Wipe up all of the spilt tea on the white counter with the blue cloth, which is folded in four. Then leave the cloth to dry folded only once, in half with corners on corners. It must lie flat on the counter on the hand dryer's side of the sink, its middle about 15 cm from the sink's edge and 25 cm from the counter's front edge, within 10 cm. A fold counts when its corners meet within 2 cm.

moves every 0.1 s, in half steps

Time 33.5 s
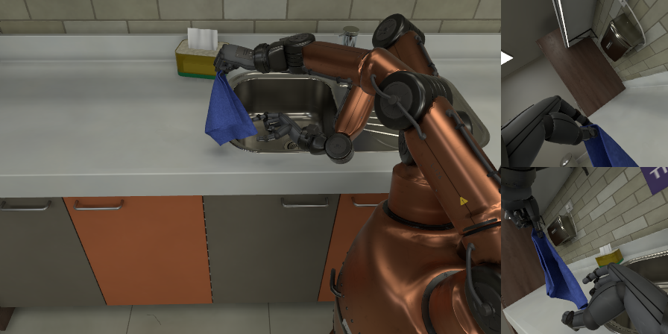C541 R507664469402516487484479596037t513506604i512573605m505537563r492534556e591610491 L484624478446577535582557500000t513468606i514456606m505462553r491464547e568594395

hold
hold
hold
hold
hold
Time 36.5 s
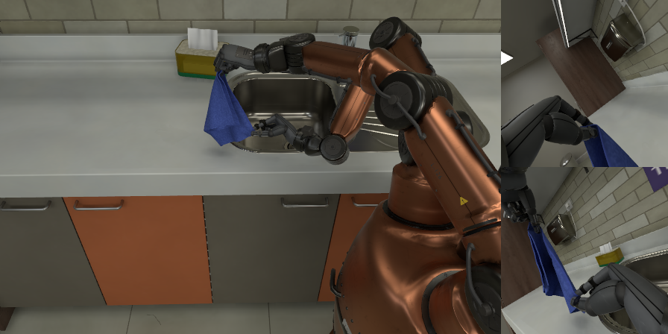C541 R504666471402516487484479596000t512529605i514543605m505537563r492534556e590613491 L484624478446577535582557500000t513468606i514456606m505462553r491464547e568594395

Rt500507500
Rt500508499
Rt501508497i501494498m500500499r500500499
Rt501515495i502487495m500500497r500500498
Rt502521491i503481491r500500497
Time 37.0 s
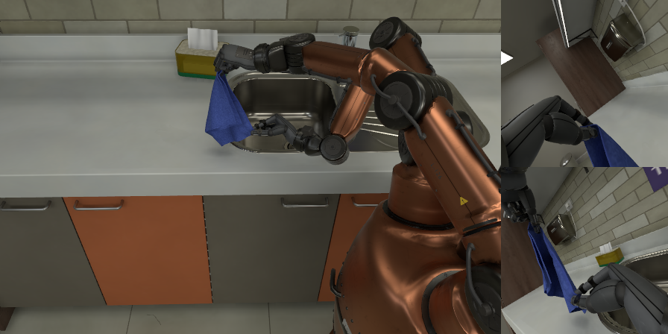C541 R504666471402516487484479596000t513531606i516542605m505537561r492534554e590613491 L484624478446577535582557500000t513468606i514456606m505462553r491464547e568594395

Ri503481491m500500497
Rt502521492i502481491m500500497r500500498
Rt503521492r500500498
Rm500500497r500500498
Rr500500498
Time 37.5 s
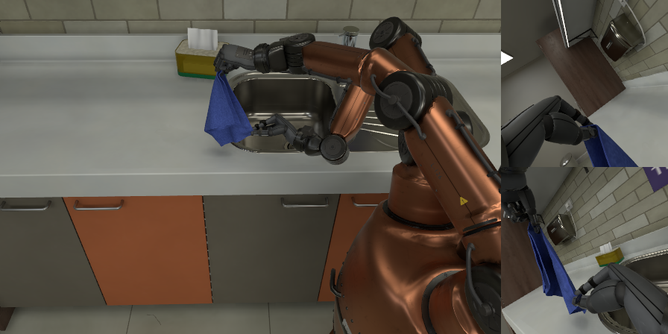C541 R504666471402516487484479597000t510532605i514542605m505537557r492534551e590612491 L484624478446577535582557500000t513468606i514456606m505462553r491464547e568594395

Rm500500497r500500498
Rr500500498
Rm500500498r500501498
Rm500501498r500501498
hold
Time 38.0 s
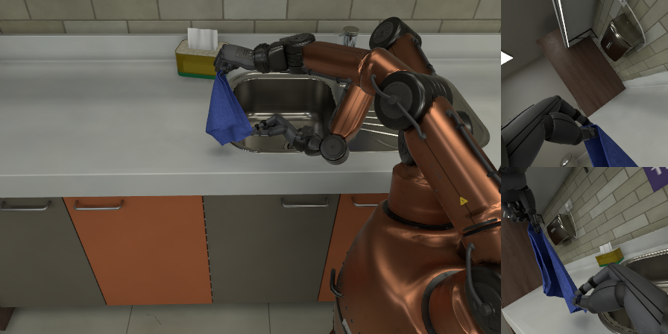C541 R504666471402516487484479596000t510532605i514541605m505538553r492535548e590613491 L484624478446577535582557500000t513468606i514456606m505462553r491464547e568594395

Rr500501499
hold
Rr500501499
hold
hold
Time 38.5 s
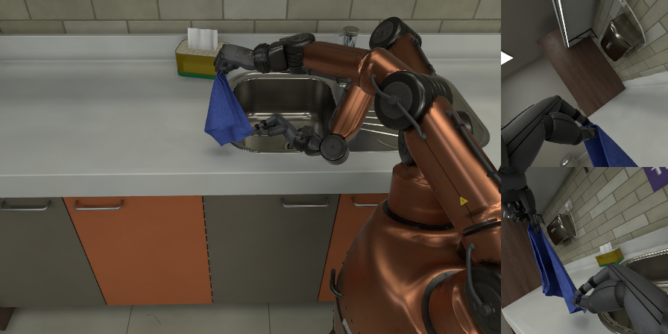C541 R504666471402516487484479596000t510532605i514541605m505538553r492536547e590613491 L484624478446577535582557500000t513468606i514456606m505462553r491464547e568594395

hold
hold
hold
hold
R493480526512494496500 L491502496504500500500
